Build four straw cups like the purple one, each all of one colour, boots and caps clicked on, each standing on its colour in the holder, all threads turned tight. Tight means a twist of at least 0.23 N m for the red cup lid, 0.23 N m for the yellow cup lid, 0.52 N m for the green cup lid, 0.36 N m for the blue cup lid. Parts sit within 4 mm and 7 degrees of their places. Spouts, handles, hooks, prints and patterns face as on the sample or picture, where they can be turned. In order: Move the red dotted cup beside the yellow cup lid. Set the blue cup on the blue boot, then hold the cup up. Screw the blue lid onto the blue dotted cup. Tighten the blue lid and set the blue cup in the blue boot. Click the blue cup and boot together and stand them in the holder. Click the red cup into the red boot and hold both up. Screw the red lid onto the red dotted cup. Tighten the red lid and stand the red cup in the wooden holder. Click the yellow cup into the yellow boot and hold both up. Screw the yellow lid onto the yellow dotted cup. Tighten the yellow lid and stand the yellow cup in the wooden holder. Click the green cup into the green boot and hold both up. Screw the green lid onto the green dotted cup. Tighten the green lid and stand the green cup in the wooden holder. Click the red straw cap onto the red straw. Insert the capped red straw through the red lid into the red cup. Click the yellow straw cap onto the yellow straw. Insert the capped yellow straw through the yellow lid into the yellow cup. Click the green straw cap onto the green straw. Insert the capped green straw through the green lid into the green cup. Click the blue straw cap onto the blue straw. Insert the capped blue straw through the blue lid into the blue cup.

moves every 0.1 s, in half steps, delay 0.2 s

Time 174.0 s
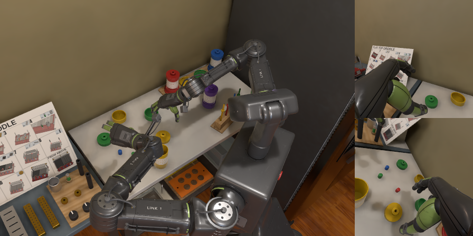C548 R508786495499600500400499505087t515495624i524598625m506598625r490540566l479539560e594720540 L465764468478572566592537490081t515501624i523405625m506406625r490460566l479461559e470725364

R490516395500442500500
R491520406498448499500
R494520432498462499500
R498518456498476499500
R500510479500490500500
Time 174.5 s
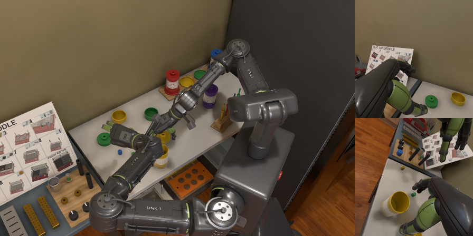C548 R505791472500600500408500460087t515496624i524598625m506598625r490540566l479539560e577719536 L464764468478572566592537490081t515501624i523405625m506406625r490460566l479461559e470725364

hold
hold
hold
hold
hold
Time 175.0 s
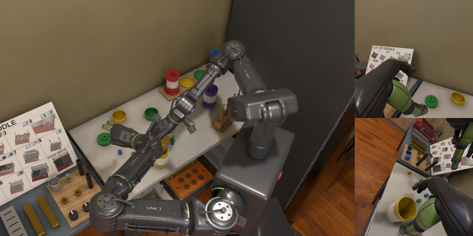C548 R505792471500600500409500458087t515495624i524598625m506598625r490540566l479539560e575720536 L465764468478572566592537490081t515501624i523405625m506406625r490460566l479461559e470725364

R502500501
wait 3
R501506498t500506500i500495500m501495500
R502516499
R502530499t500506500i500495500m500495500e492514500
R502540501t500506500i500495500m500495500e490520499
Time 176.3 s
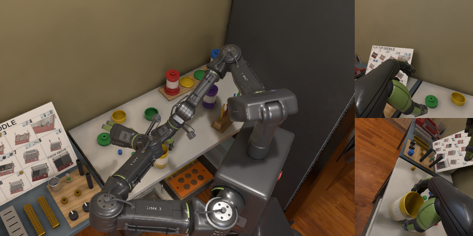C548 R505802471500600500409500458065t515507624i524587625m506588625r490540566l479539560e573726536 L464764468478572566592537490081t515501624i523405625m506406625r490460566l479461559e470725364

Rt500505500i500495500m500495500
Rt500504500i500495500m500495500
R497494503t500501500i499500500m500496500
R490486514500504500500t501522497i499490499m500491498r500500499l500500499
R475476530500512500500t504545487i498479496m499480494r500500497l501500497
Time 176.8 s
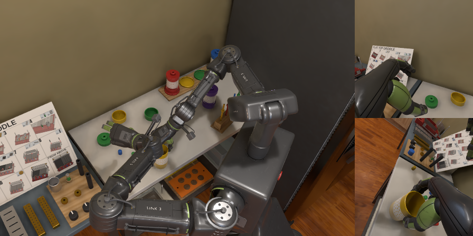C548 R505802471500600500409500458056t515511624i524582626m506581626r490540566l479539560e573726536 L464764468478572566592537490081t515501624i523405625m506406625r490460566l479461559e470725364

R456466552500522500500t507560473i497468492m499471489
R440462573500530500500r500500497
R431464585500534500500t507559472i497466491m500468488r500500497l501500497e493480494
R425468591500536500500i497465490e486482492
R422476593500538500500t507558471r500500497e476490489
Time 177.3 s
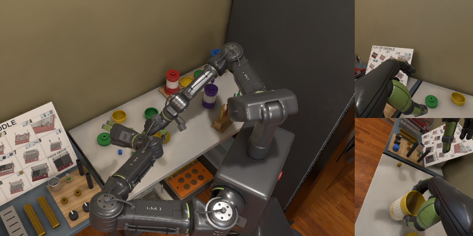C548 R492795487500600500402500478051t515515624i524581625m506581625r490540562l479539556e574721535 L464764468478572566592537490081t515501624i523405625m506406625r490460566l479461559e470725364

R422482593502538501500t507558472i496467491m499469489r500500497l500500498e468500487
R422486593501538502500t506555475i496469492m498471490l500500498e459502482
R421490592501538502500t505553477i496470492m499472490r499501498
R422494593500538500500t505550479i496471493m499473491l500501499
R425500591500538500500t505549481i497472494m500474492l500501499
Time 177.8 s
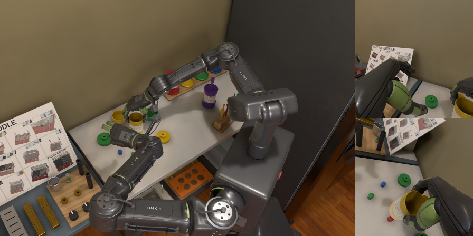C548 R472791510500600499400500510051t515515624i525581625m506581625r491540558l479539553e565721532 L464764468478572566592537490081t515501624i523405625m506406625r490460566l479461559e470725364

R429508584502534501500t505548482r500501499
R441514569502528501500i497473494m500475492l500501499e438528460
R461516545502520501500r500501499
R479510523501512502500
R493504509
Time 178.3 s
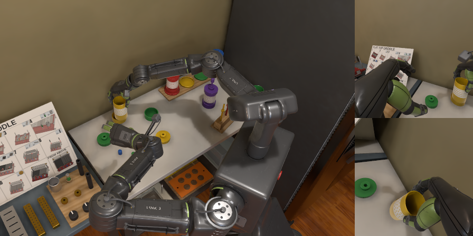C548 R454793533501600499408501539051t515515624i524581625m506581625r490541557l478541552e550727523 L464764468478572566592537490081t515501624i523405625m506406625r490460566l479461559e470725364

Rt505550481i497472494m500474492r500502499l500501499
R502498499502500501500
R503498497
hold
hold
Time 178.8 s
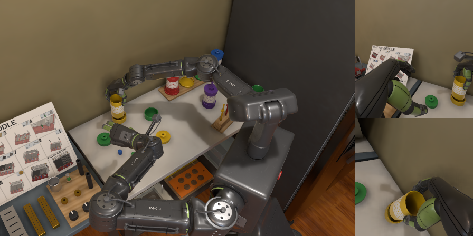C548 R452794535500600500409500543051t515515625i525581625m507581625r490543556l478542551e549728522 L465764468478572566592537490081t515501624i523405625m506406625r490460566l479461559e470725364

hold
hold
R504496499
hold
Rt505549481m499474492
hold
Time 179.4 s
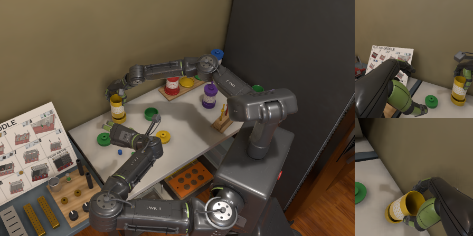C548 R452794535500600500409500542051t515515624i525581625m506581625r490543556l478542551e550728522 L464764468478572566592537490081t515501624i523405625m506406625r490460566l479461559e470725364

hold
R505502497
R507508498t506550479i496471493m499473491
R507518498
R505524497
R503530497t506553478i498470493m500472491
R501532498t506554476i498469492m500472490
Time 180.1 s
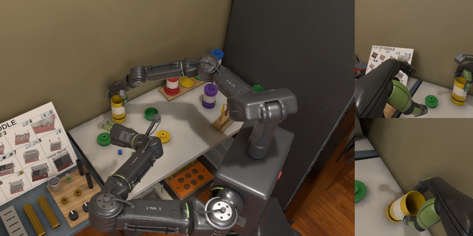C548 R453797535500600500409500542051t515515624i523581625m505581625r490543556l478542551e550730523 L464764468478572566592537490081t515501624i523405625m506406625r490460566l479461559e470725364

R501530498
R503528497t505553477
R505534497m501473491
R504540499i497471493
R506540502
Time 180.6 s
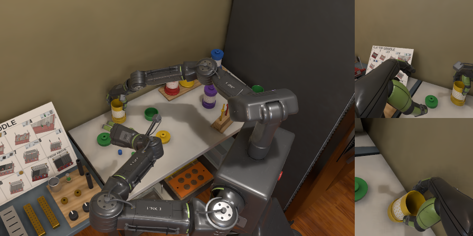C548 R453802534499600500409499542051t515514624i524580625m505580625r490543556l478542551e549733522 L465763467478571567592537490081t515501624i523405625m506406625r490460566l479461559e470725364

R507534498
R507518498e498500499
R507500498e498490499
R505484497
R507468496
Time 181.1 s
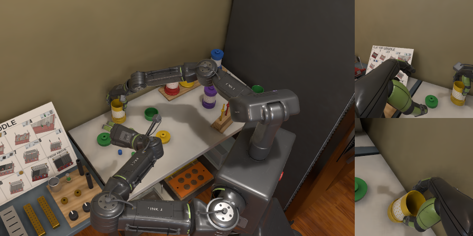C548 R452802535499600500410499543051t515514624i525580625m506580625r490543556l478542551e548732522 L464764468478572566592537490081t515501624i523405625m506406625r490460566l479461559e470725364

R507468496t506553478
hold
R503494497
Rt506552479i496473494m499474492
hold
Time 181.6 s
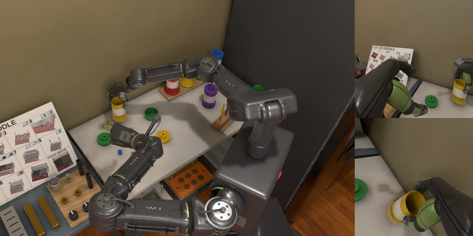C548 R453798535500600500409500542051t515514624i525580625m507580625r490543556l478542551e550730523 L465764468478571566592537490081t515501624i523405625m506406625r490460566l479461559e470725364

hold
hold
R508490488496506499500 Lt500503500i500497500m500496500
R511482476492514498500 L502496499
R516470457485524494500 L500490500497504495500
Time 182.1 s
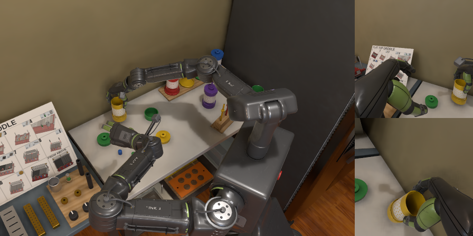C548 R453798534500600499410500543051t515514624i524580625m506580625r490543556l478542551e550729523 L464764468478572566592537490081t515501624i523405625m506405625r490460566l479461559e470725364

R523460440479532492500t506553478i497472493m499473491 L496480501495512488500
R529454427475540491500e500458492 L491464502489524478500
R532452422472544490500 L489452503486532469500
R530452421472542490500 L490446506487534465500
R529454427474542491500 L490448508485534465500e508472486
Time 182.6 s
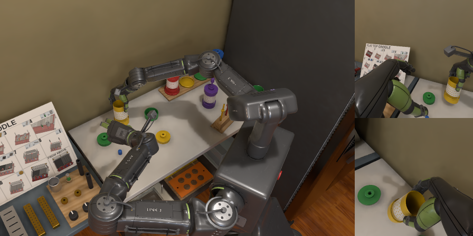C548 R458789520503598481426515565051t515514624i525580625m506580625r490543556l478542551e551720522 L463759469495577563594525477087t515504624i523402625m506402625r490460566l479461559e471718357

R530454428474542491500 L487458511483538462500e498506508
R533454424472544490500 L489472511482542460500e490528528
R532454422470544490500 L490496512483542458500
R532452422470544490500 L490516512483542458500
R533454424472542490500e503474490 L490536512485542458500
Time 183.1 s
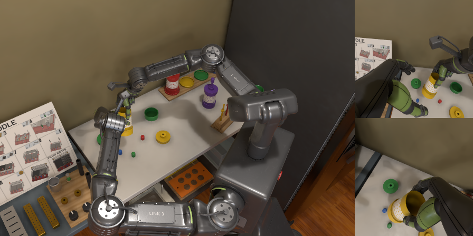C548 R466777499498590457458538582051t515514624i525580625m506580625r490543556l478542551e552712520 L461749471542579545583487446087t515504624i523402625m506402625r490460566l479461559e471719361

R532456430474538491500e503474490 L492548512484540460500
R525468447479528492500 L492552512487536465500
R515478467487518496500 L493548510489530472500
R510486480492510498500 L493544509490524476500
R507492490496506499500 L496532505493518481500
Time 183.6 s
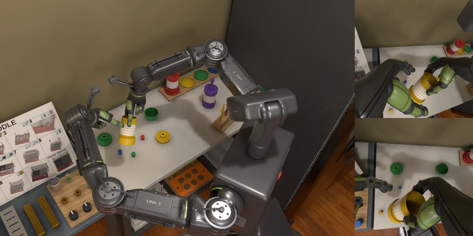C548 R473766480486579440491559580051t515514624i525580625m506580625r490543556l478542551e553706519 L459761473580559510546451426087t515504624i523402625m506402625r490460566l479461559e472730385

L499522502495512488500
L501508498497506495500
R502498499500498500500
hold
hold
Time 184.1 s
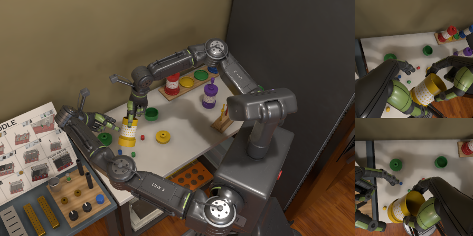C548 R473766479485578439493561579051t515514624i525580625m506580625r490543556l478542551e553706519 L458766474586551499532444424087t515504624i523402625m506402625r490460566l479461559e478732401

R501498498
hold
R501498498 L507498496
R501498498
hold
hold
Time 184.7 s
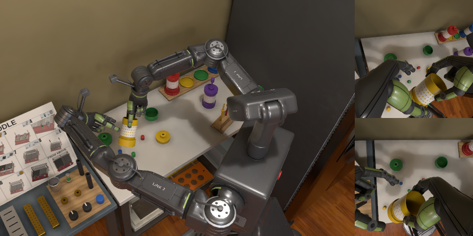C548 R473766479486578439493561579051t515514624i525580625m506580625r490543556l478542551e553706519 L458766474586551499533444424087t515504624i523402625m506402625r490460566l479461559e477733400

L510504494t500496500i500504500m500503500
L518508495t500494500i500507500m500506500
L528516495t500494500i500507500
L537520496t500494500i500507500m500506500
L545522496t500494500i500507500m500506500
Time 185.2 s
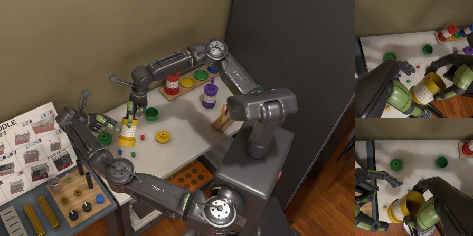C548 R473766479486578439493561579051t515514624i525580625m506580625r490543556l478542551e553706519 L460768474586551499533444424078t515500624i523408625m506406625r490460566l479461559e475735395

R502498499 L545522496t500494500i500507500
L538518498t500495500i500506500m500505500e494508478
L526512497t500495500i500506500m500505500
L515504498t500495500i500501500m500505500
L507500498t500495500m500505500
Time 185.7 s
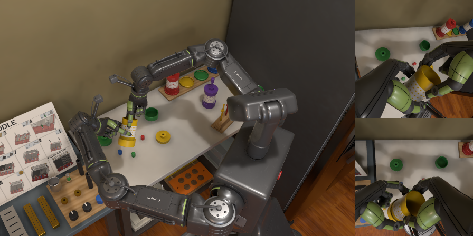C548 R473766479486578439493561579051t515514624i525580625m505580625r490543556l478542551e553706519 L470774473586551500533444424062t515492624i523417625m506414625r490460566l479461559e472738386

Lt500496500m500505500
Lt500490500i500506500
Lt502466493i499518498m500516497r500500498l500500498
Lt505447480i498529494m499526492r500500497
L500498500t507442473i497532492m499530489l501500497
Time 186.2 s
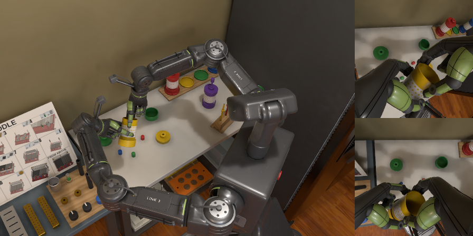C548 R473766479486578439493561579051t515514624i525580625m505580625r490543556l478542551e553706518 L471774473586551500533444424055t515487624i524418625m506417625r490460566l479461559e472738385

Lt507441472i497534491m499532489r500500497
L500498500498498499500m499532489r500500497l501499498
Lt508441471l500500498
L502496499500500500500r500500497l500500498
hold
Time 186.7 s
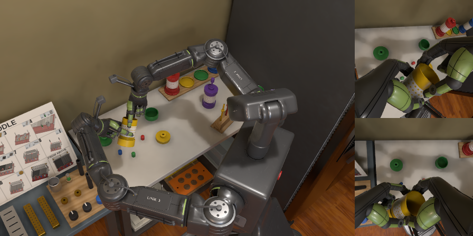C548 R473766479486578439492561579051t514514624i525580625m506580625r490543556l478542551e553706519 L471774473586551500533443424051t514486625i524421625m506419625r490460562l479460556e472738386

Rt503529494i498485498m500486497 Lt508440470r500499497l500499498
R502498499500498500500t500501500i500500501m500499500
Rt500498500i500502500m500502500
R502498499500502500500t500496500i500504500m500504500 Lr500499498l500499498
R504494501t500488499i500510500m500510500r500499502l500499501
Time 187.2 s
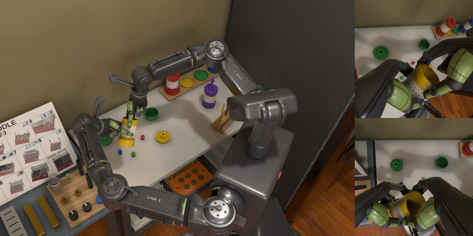C548 R473766479486578439492561579055t515512624i525582626m506582625r490543556l478542551e553706519 L471774473586551499533443424051t514486625i523421625m505420625r490459558l479459553e472738386

R506484508t501478498i499522499m500522499r500496504l501497503
R509470521t501480499i499520499m500520500r500499505l500499504 Lr499499499
R511456534502498501500t500489500i499509500m500510500r500499503l500499503
R515460542504492501500t500499500r500500506l501499506
R521484537509482505500t500502501
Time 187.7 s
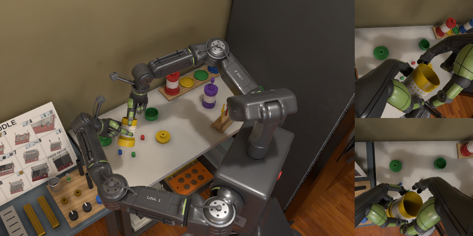C548 R474762482486578439493560579096t515490623i524604625m506603625r490541560l478540554e556705520 L471774473586551500533444424051t514486625i523421625m505419625r490458556l478459551e472738386

R527516530514470508500r500500504
R533544524518460511500r500500502e530514527
R536560520522454512500
R536564518523452513500
R537566516522452510500
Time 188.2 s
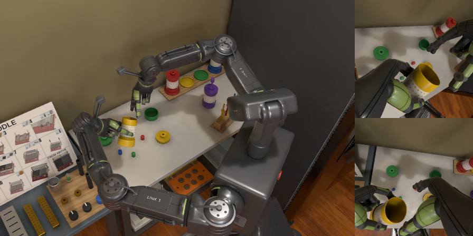C548 R481765492495584446469550581096t515491624i524602625m506603626r490540565l479539559e564707527 L471774473586551500533443424051t514486625i523421625m505419625r490458556l478459551e472738386

R537564516522454512500
R536564518523454513500
R536564518523454513500e535526522
R537566516522454512500e534528520
R537564516522452512500e536534520
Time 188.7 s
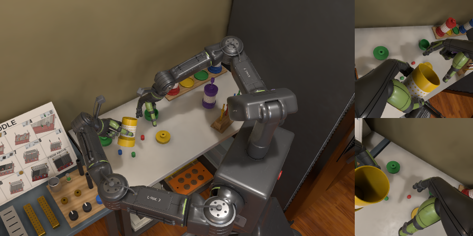C548 R491783498505594465431528566096t515491624i524602625m506603626r490540566l479539559e573715534 L471774474586551500533443424051t514486625i523421625m505419625r490458556l478459551e472738386

R537566516522452512500e534534518
R537566516523454513500
R539564515522456512500
R537560515520456510500
R530550510518464509500e534540512
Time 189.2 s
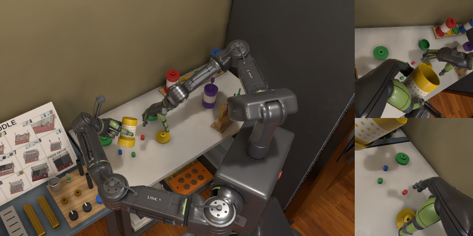C548 R501804504504599489405507529096t515491624i524602625m506603626r490540566l479539559e584724539 L471774474586551499533443424051t514486625i523421625m505419625r490458556l478459551e472738386

R521534508512474508500e525534507
R513518506507486504500e517518505
Re506508502
hold
R499498496500500500500
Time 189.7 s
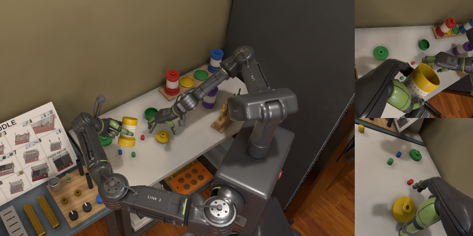C548 R506812507500600500400500509096t515491624i524602625m506603626r490540566l479539559e590731541 L471774474586551499533443424051t514486625i523421625m505419625r490458556l478459551e472738386

hold
R501502496t500506501i500496500m500496500
R503508497
R503520497t500505500i500496500m500496500
R503534497t500503500i500496500m500495500
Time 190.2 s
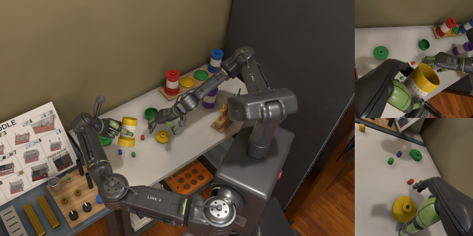C548 R506813507500600500400500509091t515494625i524599626m506601626r490540566l479539559e590731541 L471774474586551499533443424051t514486625i523421625m505419625r490458556l478459551e472738386

R501536496t500503500i500496500
R501528496t500504500i500496500m500495500
R501516498i500496500m501495500 L501498496
Rt500503500i500496500m501495500
Rt500503500i500496500m500495500
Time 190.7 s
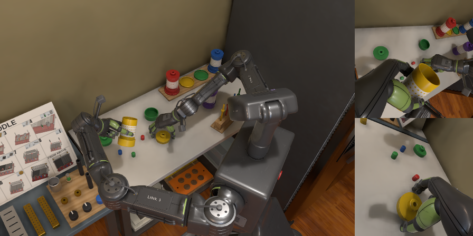C548 R507821506500600500400500509077t515501625i524593626m506593625r490540566l479539559e588736540 L471774474586551499533443424051t514486625i523421625m505419625r490458556l478459551e472738386

Rt500503500i500496500m500495500
Rt500503500i500496500m500495500
Rt500503500i500496500m500495500
Rt500503500i500496500m500495500
R501492496500498500500t500499500i500495500m500499500
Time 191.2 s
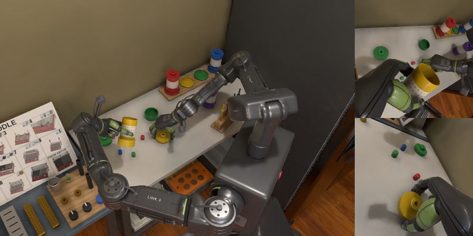C548 R506821507500600500400500509066t515505625i524586626m506586626r490540566l479539559e588736540 L471774474586551499533443424051t514486625i523421625m505419625r490458556l478459551e472738386

R499480496499494502500t500508500i500497500m500496499r500500499
R493464494498488506500t500521499i499493500m500491498r500500497l500500498
R488444492495480509500t501532496i499489499m500487497
R484426491492472512500t501529497i499488499r500500497l501500497
R482416489492466514500t502530496i499485498m499484497r500500497e521468500
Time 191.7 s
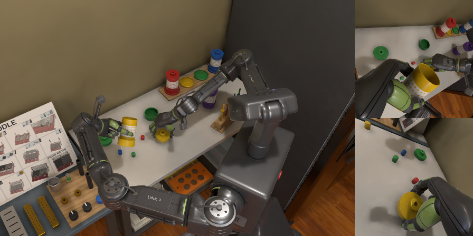C548 R505814506496600498400496500062t515507625i524584626m506584625r490540564l479539558e591732541 L471774474586551499533443424051t514486625i523421625m505419625r490458556l478459551e472738386

R480414488492464514500m499483497l501501497e521482500
R478414488492464514500r500500497e520496501
R478414488491464516500m500484497l500500498e510506501
R478414488489462516500r499500497l500500498
R478416488489460516500
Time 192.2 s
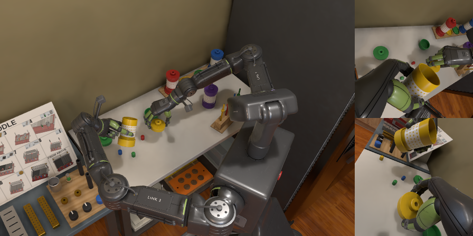C548 R499792503485598487407482470061t515507625i524583625m506584625r491540560l479540554e597728541 L471774474586551499533443424051t514486625i523421625m505419625r490458556l478459551e472738386

R477418485491458516500
R478420483491458518500r500501498l500501499
R475426485488456520500 Lt509440470m500530490r500499500
R473432484488454520500
R471440484488452520500r500502499l500501499
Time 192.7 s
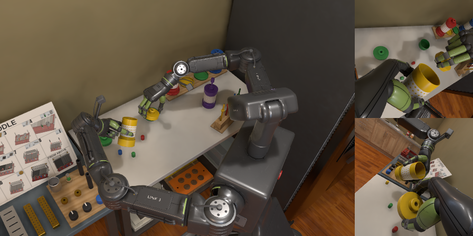C548 R492771500478593471428464440061t515507625i524583625m506584625r490541557l479540552e592733541 L471774474586551499533443424051t514486625i523421625m505419625r490458556l478459551e472738386

R469446483488452522500
R467454485488450522500e410536473
R467460485488450522500e397546461
R467464485488450522500e382540447
R467470483488452520500e385518435
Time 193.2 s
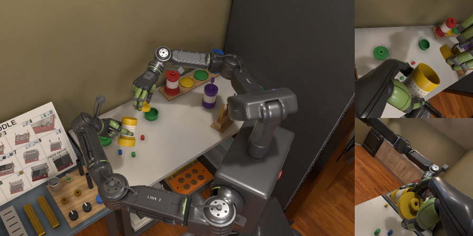C548 R482756496479583448475444421061t515507625i524583625m506584625r490543556l478541551e570741535 L471774474586551499533443424051t516486625i523420625m506419625r490457556l478459551e472738386

R471482477491456516500
R476496473494466515500
R484514467497480510500
R491526466499490504500
R497526472
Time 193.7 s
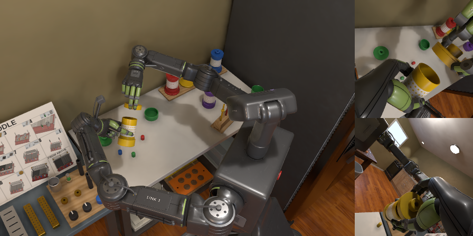C548 R475754490486576437506437422061t515507625i524583625m506584625r490543556l478541551e548743521 L471774473586551499533443424051t516486625i523420625m506419625r490457556l478459551e472738386

R498518483
R500506492
hold
hold
hold
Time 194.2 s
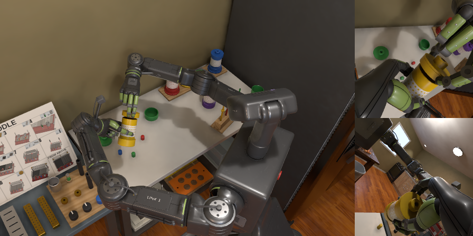C548 R474758486487576437507437423061t515507625i524583625m506584625r490543556l478541551e546745519 L471774473586551499533443424051t516486625i523420625m506419625r490457556l478459551e472738386

hold
R505498497
hold
R505496497
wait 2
R500502494500498500500
